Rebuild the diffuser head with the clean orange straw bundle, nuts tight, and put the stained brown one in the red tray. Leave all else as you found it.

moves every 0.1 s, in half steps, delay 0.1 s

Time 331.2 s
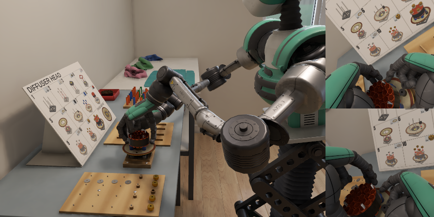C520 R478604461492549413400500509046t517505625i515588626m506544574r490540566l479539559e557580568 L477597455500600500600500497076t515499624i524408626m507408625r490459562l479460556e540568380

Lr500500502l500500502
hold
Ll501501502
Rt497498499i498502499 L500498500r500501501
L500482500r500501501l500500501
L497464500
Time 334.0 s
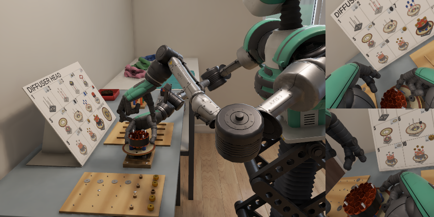C520 R478604461492549413400499509047t518504624i515589625m506544574r490540566l479539559e557580568 L477582455500600500600500497071t515508624i518397625m505448600r490460566l478461560e536562382

Lm501504488
Lm501501494
hold
Rt498501500 L498500496t500492502i500503501
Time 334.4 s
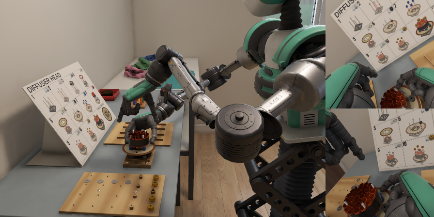C520 R478604461492549413400499509047t518505624i515590625m506544574r490540566l479539559e557580568 L477582455500600500600500497072t515512623i515394624m506457577r490460566l478461560e536562382

L488500477t500486502i500508502
Ri498499500 L478500455500502500500t500485500i500512502
L469500432500504500500t500488496i500515498
L463500417500506500500t500490490i500512494
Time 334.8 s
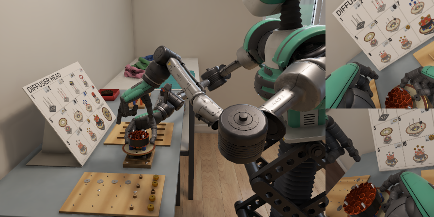C520 R478604461492549413400499509047t518505624i515590625m506544574r490540566l479539559e557580568 L475582451500600500600500497056t515500625i515402626m506457575r490460566l478461560e538562379

Ri498498500 L458502410t501488483i500511488
L457506409500504500500i501511484
L459518413500506500500t500489491i501510488e534486460
L463538419t500489497i501510494e531492466
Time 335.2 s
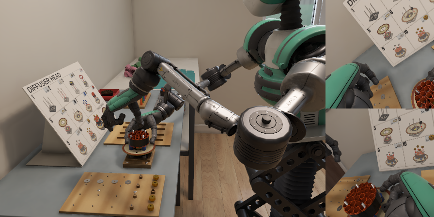C520 R478604461492549413400499509047t518505624i515590625m506544574r490540566l479539559e557580568 L467583433500600500600500493033t517486610i515419614m506457575r490460566l478461560e545559370

Rt498501501 L472564440500504500500t501489499i501509499e528504476
L483582462i501505500
L493592484i501505500
Ri498498500 L498592496t499505500i500502499
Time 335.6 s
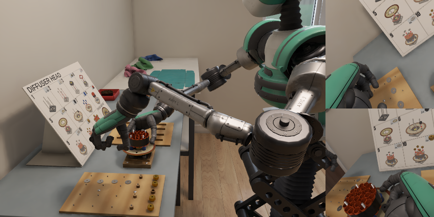C520 R478604461492549413400499509047t518505625i515589625m506544574r490540566l479539559e557580568 L461597420501600500600499490015t517473606i517431608m506457575r490460566l478461560e552561364

L502578501t500502499i501506498m500500498r500500498l501500498
L500558500t500501500i500502500m499500500r500500501l501500500
Rt497501499 L500532500t501497500r500500501
Lt500499500i500501500m500500501r500500501l500500501
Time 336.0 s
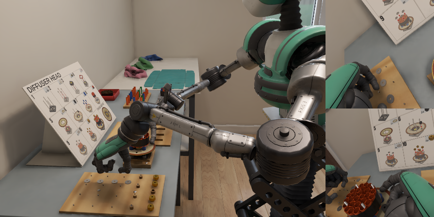C520 R478604461492549413400499509047t518505625i515589625m506544574r490540566l479539559e557580568 L461611419501600500600499490014t517475606i518435607m506457574r490460565l479461559e553565365

R502508501 Lt500496499i501504499m500500498r500500498l500500499
Ri498498500 Lt499500500i500501500m500499500r499500500l499500500
Lt500499500i500498500l500500501
Li499497501r500500501l500500501
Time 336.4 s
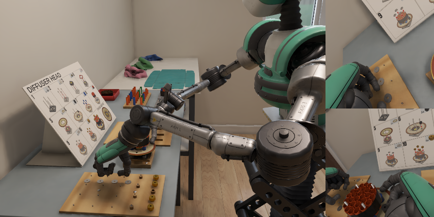C520 R478604461492549413400499509047t517505624i515589625m506544574r490540566l479539559e557580568 L461612419500600500600500490011t517472606i518436607m506457573r490460565l478461559e553565365

L500504500m500500501
Ri498497500 L500514503
L499522504
Rt498501500 L499520504
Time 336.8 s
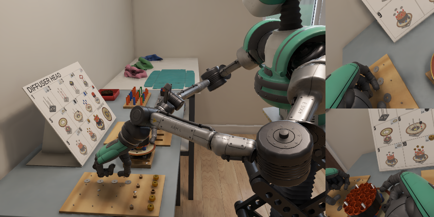C520 R478604461492549413400499509047t517505624i515589625m506544574r490540566l479539559e557580568 L461614420500600500600500490012t517472606i517434608m506456574r490460566l479461560e553566366

L499514502
L500512500
L500512500
Ri498498500 L500512500
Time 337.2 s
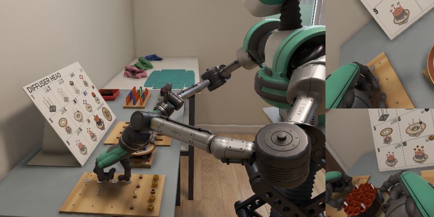C520 R478604461491549413400499509046t517505624i515589625m506544574r490540566l479539559e557580568 L461617420500600500600500490012t517472606i517434608m506456574r490460566l479461560e553567366

L499510502
hold
Rt499501501
hold
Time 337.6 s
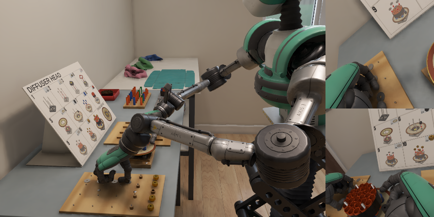C520 R478604461491549413400499509046t518505625i515589625m506544574r490540566l479539559e557580568 L461618420500600500600500490012t517472606i518435607m506456574r490460566l479461560e553567366

hold
L500502500i500499501
L500500500t500498500i500502501
Lt500495501i500504501
Rt498500499i499499500 L500500500t500495500i500505500
Li500505500
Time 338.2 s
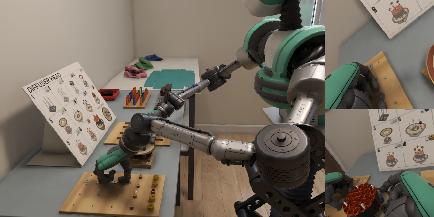C520 R478604461491549413400499509046t518505625i515588626m506544574r490540566l479539559e557580569 L461617420500600500600500490008t517470607i518436608m506456574r490460566l479461560e553567366

Lt500498500i500505500
Li500505500
Lt500502499i500501499
Lt501499498i501503498m500500497r500500498l500500498
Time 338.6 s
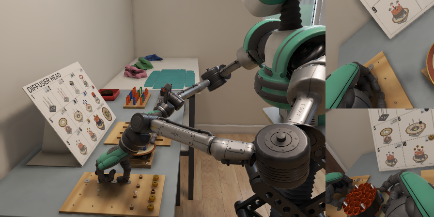C520 R478604461491549413400499509046t518505624i515588626m506544574r490540566l479539559e557580568 L461617420500600500600500490005t517468607i518440608m506456574r490460566l479461560e553567366

Lt501498498r500500497l501500497
Ri498500499 Lt501496499i501504499m500500497
Lm500500497r500500497l501499497
Rt498501500 Lm500500497r500500497
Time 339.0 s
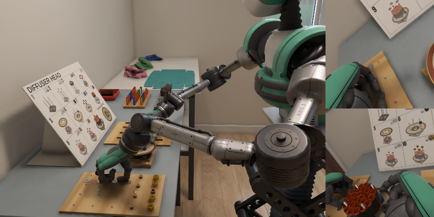C520 R478604461491549413400499509047t518504624i515588625m506544574r490540566l479539559e557580568 L461617420500600500600500490005t518468606i519440608m506456571r490460563l479461557e553567366

Lt499497498i500504498m500500497l500500498
L500500500m500500497r500500497l500500498
L500494500
Ri498499500 L500486500t500497498m500500497r500499498l500499498
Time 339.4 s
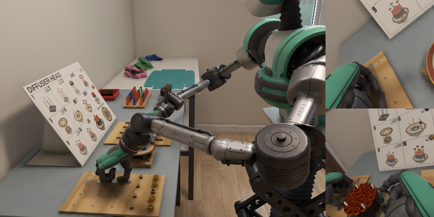C520 R478604461492549413400499509047t518505624i515589625m506544574r490540566l479539559e557580568 L461617420500600500600500490005t518468607i518440608m506456568r490460560l479460555e553567366

L499480502
Ri498499501 L499476502
L499464502m500499499r499499499l500499499
L499446504
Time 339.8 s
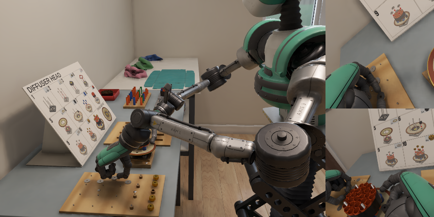C520 R478604461492549413400499509046t518505624i515589625m506544574r490540566l479539559e557580568 L461614421500600500600500490005t518468607i518440608m506456565r490459559l479459553e553566366

Ri498500500 L502426510
L506412515500506500500e486470498
L510410532500520500500
Rt498501501 L516422550500540500500
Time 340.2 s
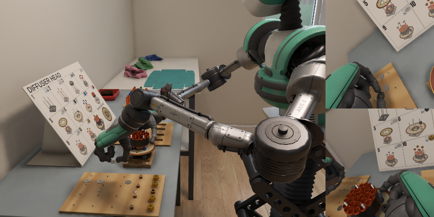C520 R478604461492549413400499509046t518505624i515589626m506544574r490540566l479539559e557580568 L462597423500600500599500487005t518468607i518440608m506455564r490458558l478459552e551560365

L523448572501562498500
Ri498500499 L527472586501578498500
L529490587500584500500
L528498581500578500500
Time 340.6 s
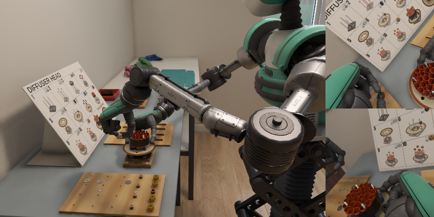C520 R478604461492549413400499509046t518506625i515589625m506544574r490540566l479539559e557580568 L467588438500600500583499444005t518468607i518440608m506455564r490458558l478459552e546560369

L519510561503558500500
Rt498500499 L510518537503536500500
L506516515501516498500
L502506504
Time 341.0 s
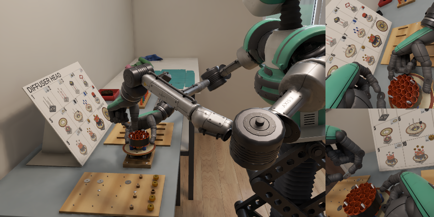C520 R478604461492549413400499509046t518505625i515589625m506544574r490540566l479539559e557580568 L471590449500600500557500418005t518468607i518440608m506455564r490458558l478459552e542562374

Rt498499499 L500502500500500500500
Rt498499500
hold
L497508503
Ri499499500 L496516505
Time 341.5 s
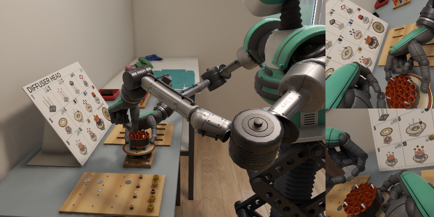C520 R478604461492549413400499509046t518505624i515589625m506544574r490540566l479539559e557580568 L471590450500600500557500418005t518468607i518440608m506455564r490458558l478459552e542562374

L497520503
L499518502
Ri498499501 L498516499
L498512499
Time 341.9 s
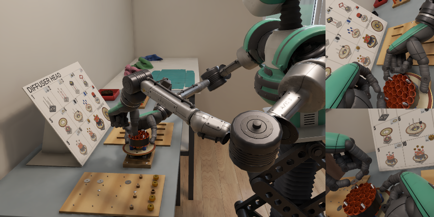C520 R478604461492549413400499509046t518505624i515589625m506544574r490540566l479539559e557580568 L471594450500600500557500418005t518468607i518440608m506455564r490458558l478459552e543564375

L498510499
L500510500t500498498r500499500
L500510500
Ri498499499
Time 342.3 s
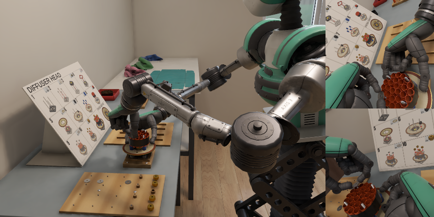C520 R478604461491549413400499509046t518505624i515589626m506544574r490540566l479539559e557580568 L470595450500600500557500418005t518468606i518440608m506455564r490458558l478458552e543564374

hold
hold
Lt499500499i501503498m500500501r500500501l501501501
Lm500501502
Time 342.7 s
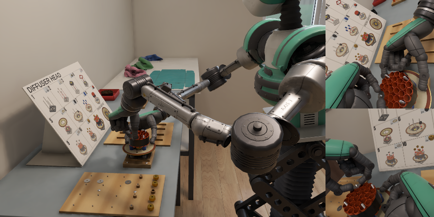C520 R478604461491549413400499509047t518505624i515589625m506544574r490540566l479539559e557580568 L471596450500600500557500418005t518468606i518440608m506455564r490458558l478459552e543565374

Rt498500500 Lt499500500i500502499
Lt500499500i500501500m500500499l500499500
Lt501500500i500499500r500500499l500499499
Lt501501500i500498501
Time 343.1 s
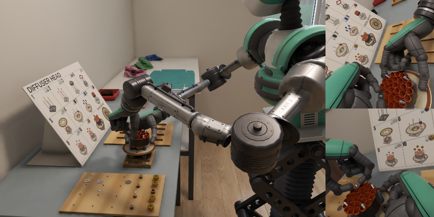C520 R478604461491549413400499509047t518504624i515589625m506544574r490540566l479539559e557580568 L470596450500600500557500418005t517468607i518440608m506456565r490458559l479459553e543565374

Ri499500500 Lt500502500i499497500
Lt500504500i499495500m500500502r500500501l500501501
Li499495500m500501505r500502503
Lt500502500m500501507r500503504l501503503
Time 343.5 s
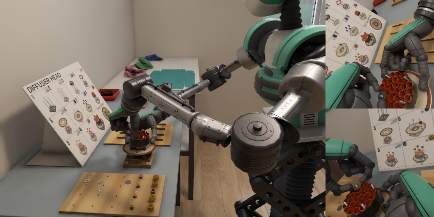C520 R478604461492549413400499509047t518504624i515589625m506544574r490540566l479539559e557580568 L470596450500600500557500418009t518470606i518437608m506456565r490458558l478459552e543565374

Lm500500506r500503504l501502503
Lm500500505r500501503l501502503
Rt498501500 Lr500500502l500500502
Lr500500502l500500502
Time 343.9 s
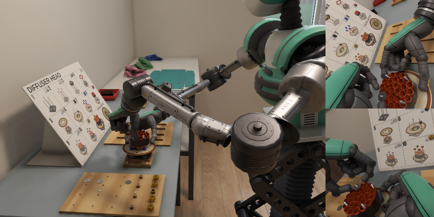C520 R478604461492549413400499509047t518505624i515589625m506544574r490540566l479539559e557580568 L470596450500600500557500418012t518472606i517434608m506457573r490461563l479462556e543565374

Ri498499500 Lm500500501r500500502
L500494500l500500502
L500468500r500499501
L498446490500492500500r500499501
L498450456500466500500l500499501e516472466
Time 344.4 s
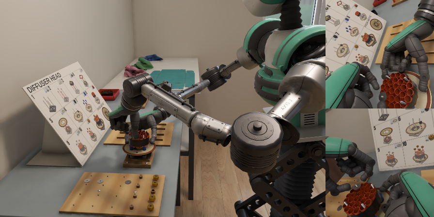C520 R478604461492549413400499509047t518505624i515589625m506544574r490540566l479539559e557580568 L471594450500600500557500418012t518472606i517434608m506457574r490461565l478462559e543564374

L500472419500438500500
L500492395500420500500
Ri497499499 L499510392500416500500
L500534401498420499500
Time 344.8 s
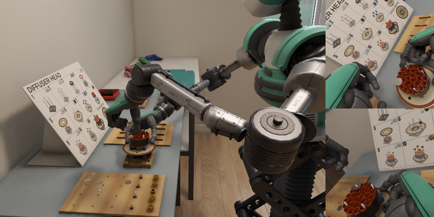C520 R478604461492549413400499509046t518505624i515589626m506544574r490540566l479539559e557580569 L471587436500600500583500444012t518472606i517434608m506457574r490460566l478461559e549559365

L500558419498432499500
Ri498499500 L500584450498458499500
L501596477500482500500
L501588493
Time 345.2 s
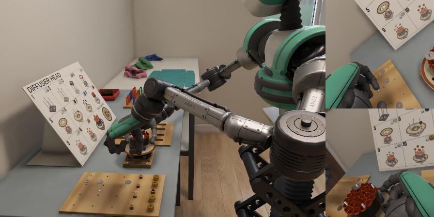C520 R478604461492549413400499509047t518505624i514589625m506544574r490540566l479539559e557580568 L471598419500600500599500488012t518472606i517434608m506457574r490460566l478461560e558558359

L500566500
L499534502
L500512500
hold
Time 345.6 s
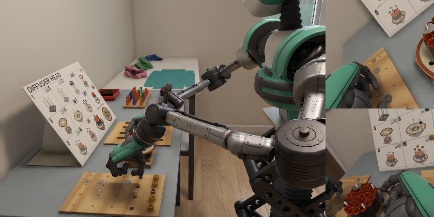C520 R478604461492549413400499509047t518505624i515589625m506544574r490540566l479539559e557580568 L471612418500600500599500490012t518472606i517434608m506457574r490460566l478461560e560562360

Ri499498501
hold
hold
L499506502
L499518504
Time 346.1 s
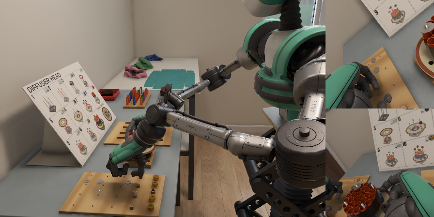C520 R478604461491549413400499509046t518505624i515589626m506544574r490540566l479539559e557580569 L471612418500600500599500490012t518472606i517434608m506457574r490460566l478461560e560562360

L499524504
L499520502
Ri498499499 L499514502
L500512500
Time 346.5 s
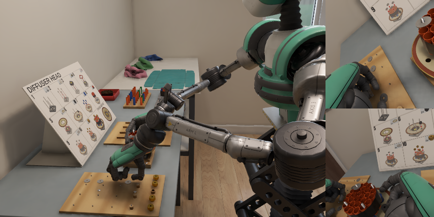C520 R478604461491549413400499509046t518505624i515589626m506544574r490540566l479539559e557580569 L471615419500600500599500490012t518472606i517434608m506457574r490460566l478461560e560564360

L500512500
Rt497500500 L500512500e497496500
L499508502
L500506500
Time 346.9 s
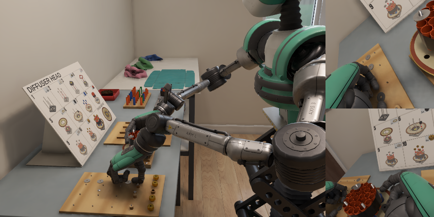C520 R478604461492549413400499509047t518505624i515589625m506544574r490540566l479539559e557580568 L471618419500600500599500490012t518472606i517434607m506457574r490460566l478461560e559564361

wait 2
L500502500
L500500500t500497500i500502501
Lt500495500i501504501
L500500500i501505500
Rt498500500i499498500 Li501505500
